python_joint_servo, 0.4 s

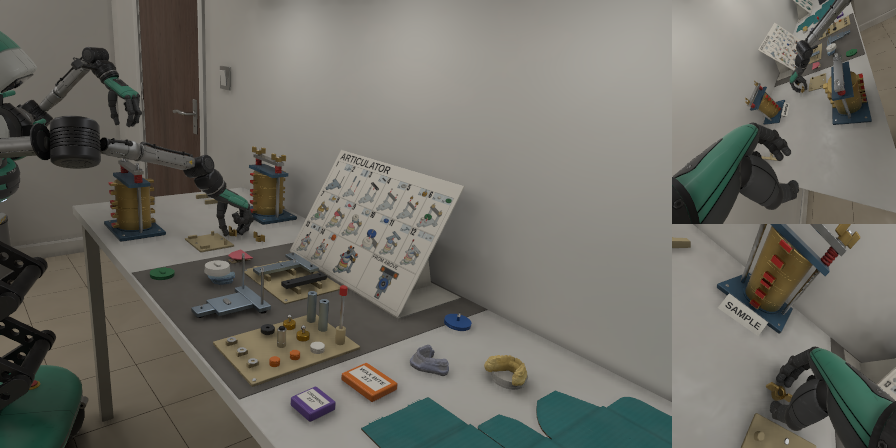R joints 114 13 -118 64 90 -39 36, 698 -1 15, -1 1 -100, 92 38 0, 27, tips 15 26 124, 24 67 125, 6 68 125, -10 40 66, -21 39 60. L joints 147 102 -90 124 111 -92 -1, 369 350 263, 0 -1 -100, -86 51 0, 36, tips 15 -21 124, 24 -72 125, 7 -73 125, -10 -40 66, -21 -39 59. Torso joints 155. Base. Camera 650 -1449 513, 22 93 -31, 98 -21 6
right.servo_j([1.997, 0.228, -2.061, 1.125, 1.568, -0.684, 0.625])
right.gripper.move(0.027)
right.move_thumb(0.015, 0.026, 0.124)
right.move_index(0.024, 0.067, 0.125)
right.move_middle(0.006, 0.068, 0.125)
right.move_ring(-0.010, 0.040, 0.066)
right.move_little(-0.021, 0.039, 0.060)
left.servo_j([2.558, 1.775, -1.563, 2.156, 1.938, -1.607, -0.023])
left.gripper.move(0.036)
left.move_thumb(0.015, -0.021, 0.124)
left.move_index(0.024, -0.072, 0.125)
left.move_middle(0.007, -0.073, 0.125)
left.move_ring(-0.010, -0.040, 0.066)
left.move_little(-0.021, -0.039, 0.059)
torso.move(0.155)
base.move(0.000, 0.000, 0.000)

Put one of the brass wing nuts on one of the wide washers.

right.gripper.move(0.015)
right.move_thumb(0.015, 0.031, 0.124)
right.move_index(0.024, 0.060, 0.125)
right.move_middle(0.006, 0.061, 0.125)
right.move_ring(-0.010, 0.040, 0.067)
left.move_ring(-0.010, -0.040, 0.065)
left.move_little(-0.021, -0.038, 0.059)
